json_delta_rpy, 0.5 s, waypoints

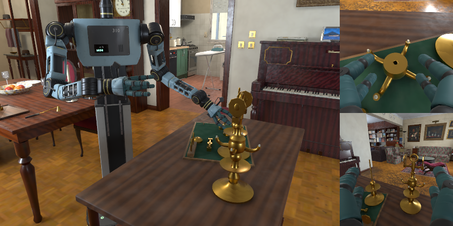R 530 116 379, 32 95 6, 95 -32 0, 112, tips 19 -66 131, 19 66 131, -19 66 131, -19 -66 131. L 281 603 86, 60 57 -56, 69 -72 0, 68, tips 19 42 131, 19 -42 131, -19 -42 131, -19 42 131. Base. Camera 1403 -46 570, -91 25 -32, 27 96 0

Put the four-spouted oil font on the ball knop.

{"right": {"position": {"x": -0.1, "y": -0.1, "z": 0.1}, "thumb": {"thumb_x": 0.0, "thumb_y": 0.1, "thumb_z": 0.0}, "index": {"index_x": 0.0, "index_y": -0.1, "index_z": 0.0}, "middle": {"middle_x": 0.0, "middle_y": -0.1, "middle_z": 0.0}, "ring": {"ring_x": 0.0, "ring_y": 0.2, "ring_z": 0.1}}, "left": {"position": {"x": 23.4, "y": 27.3, "z": -27.0}, "rotation": {"roll": 0.1, "pitch": 0.0, "yaw": 0.5}, "grip": 0.60, "thumb": {"thumb_x": 0.0, "thumb_y": 0.6, "thumb_z": 0.0}, "index": {"index_x": 0.0, "index_y": 0.3, "index_z": 0.0}, "middle": {"middle_x": 0.0, "middle_y": 0.3, "middle_z": 0.0}, "ring": {"ring_x": 0.0, "ring_y": 0.2, "ring_z": -0.1}}}
